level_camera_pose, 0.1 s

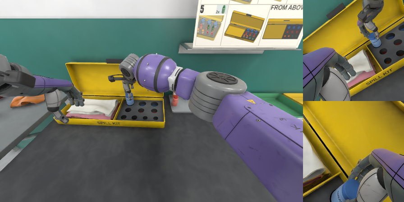R -129 326 475, 1 100 1, -38 -1 92, 36, tips 15 19 124, 24 70 125, 6 70 126, -10 43 55. L -253 224 238, 0 100 0, -1 0 -100, 60, tips 15 -9 124, 21 -84 125, 4 -84 125, -13 -85 121. Base. Head 0 38. Camera 416, 0 62 79, 100 0 0
R468582369501600501462499592036t500500500i500500500m500500500r500500500 L437556309500600500499500400060t500500500i500500500m500500500r500500500 B500500500 E500500

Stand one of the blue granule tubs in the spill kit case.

R468582369501600501462499592021t500510499i499496499m500495499r500499501
